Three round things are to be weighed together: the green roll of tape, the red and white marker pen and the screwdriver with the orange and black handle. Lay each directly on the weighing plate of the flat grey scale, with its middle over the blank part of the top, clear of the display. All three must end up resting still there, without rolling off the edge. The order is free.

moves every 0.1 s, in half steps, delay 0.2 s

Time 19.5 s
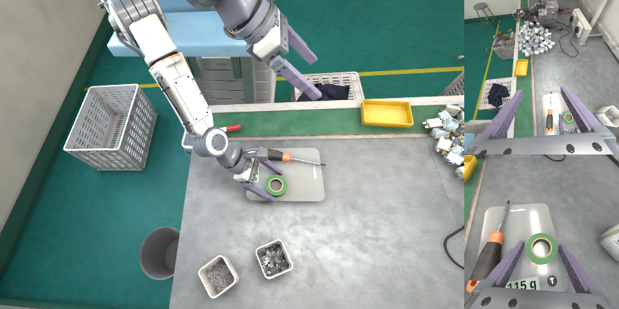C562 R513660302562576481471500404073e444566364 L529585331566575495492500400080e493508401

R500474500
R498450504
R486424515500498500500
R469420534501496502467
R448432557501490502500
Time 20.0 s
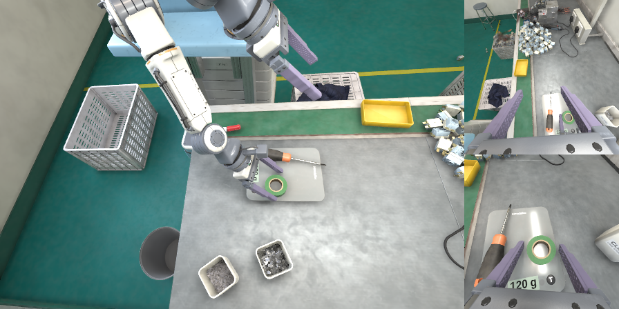C562 R512655303562576481471500404073e443563364 L529585331566575495492500400080e493508401

R430452578501482502500
R418474590501478502500
R415486597501476502500
R415496597501476502500
R416504598501476502500
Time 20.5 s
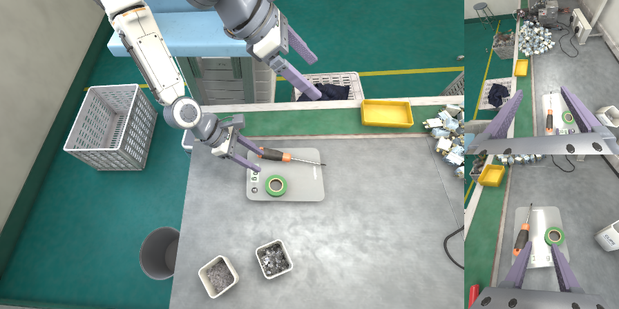C562 R499643317563577488481500402040e436544371 L529585331566575495492500400080e493508401

R416512598501476502500
R417518600501476502500
R419526599501478502500
R421532598501478502500
R431540592501480502500
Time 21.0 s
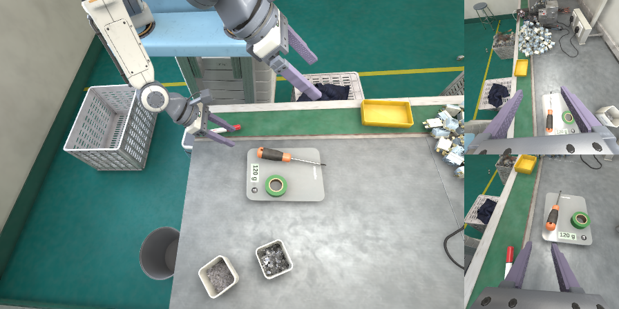C562 R481645339563578499499500400040e427533375 L529585331566575495492500400080e493508401

R443544580501482502500
R463546559
R480540540
R492528521
hold
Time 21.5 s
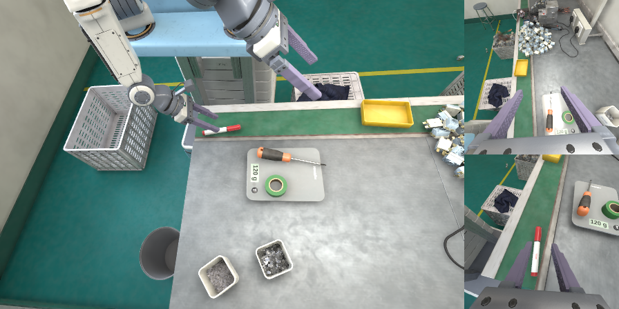C562 R468654356562578507511500401040e422533373 L529585331566575495492500400080e493508401

hold
hold
R504516500
R512534500500498500500
R517548501
R519550500
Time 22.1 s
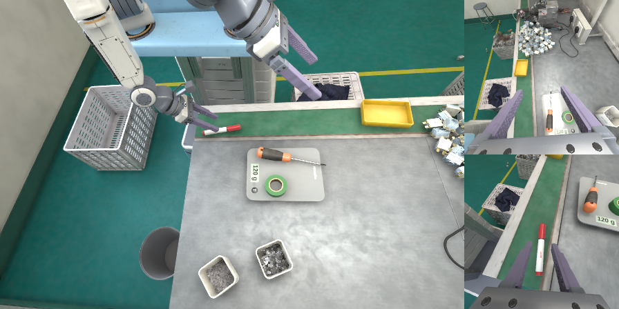C562 R467657358562578507512500401040e422536371 L529585331566575495492500400080e493508401

R515542502
R513532502
R507518500
hold
hold
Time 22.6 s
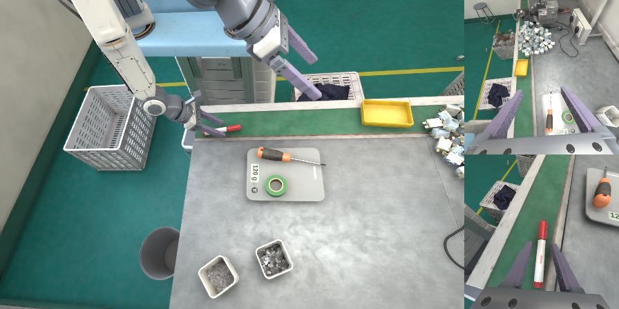C562 R471666358562578508513500401040e427544366 L529585331566575495492500400080e493508401

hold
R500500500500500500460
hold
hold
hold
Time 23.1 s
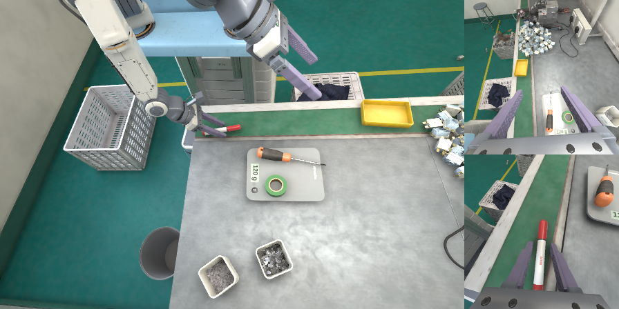C562 R471668358562578508512500401020e427545366 L529585331566575495492500400080e493508401

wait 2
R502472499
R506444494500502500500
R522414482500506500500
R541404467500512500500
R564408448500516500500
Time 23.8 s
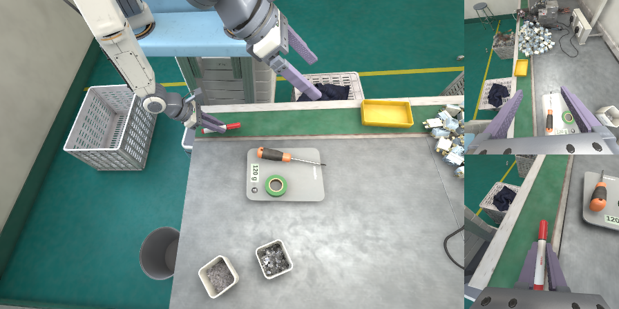C562 R472662358562578507512500401016e427542368 L529585331566575495492500400080e493508401

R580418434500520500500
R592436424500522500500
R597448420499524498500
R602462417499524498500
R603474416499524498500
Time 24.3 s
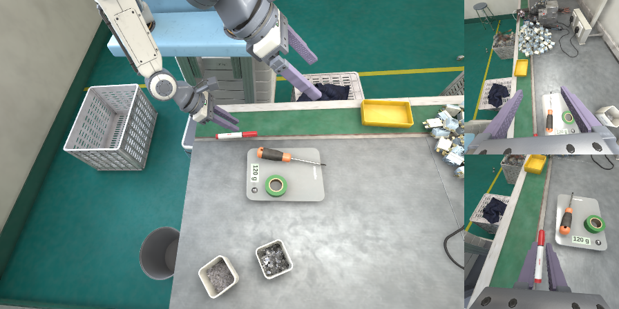C562 R487644345562579499499500400009e430531379 L529585331566575495492500400080e493508401

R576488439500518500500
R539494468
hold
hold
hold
